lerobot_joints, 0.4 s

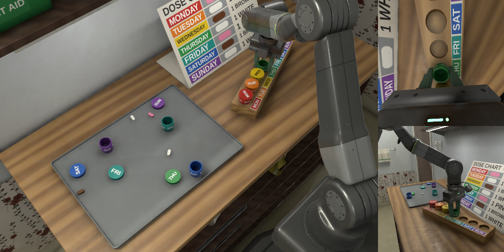R joints 23 50 70 0 60 -133, 577 -288 896, 0 0 -100, -94 -34 0, 38. Torso joints 451. Base. Camera 45 540 1856, 44 -39 -81, -68 -74 -2
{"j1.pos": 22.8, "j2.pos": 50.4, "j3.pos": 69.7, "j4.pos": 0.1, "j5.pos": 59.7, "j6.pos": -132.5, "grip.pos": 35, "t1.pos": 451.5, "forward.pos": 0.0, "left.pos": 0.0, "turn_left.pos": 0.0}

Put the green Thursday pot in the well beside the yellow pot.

{"j1.pos": 22.8, "j2.pos": 50.5, "j3.pos": 69.7, "j4.pos": 0.1, "j5.pos": 59.6, "j6.pos": -132.6, "grip.pos": 47, "t1.pos": 451.4, "forward.pos": 0.0, "left.pos": -0.1, "turn_left.pos": 0.0}
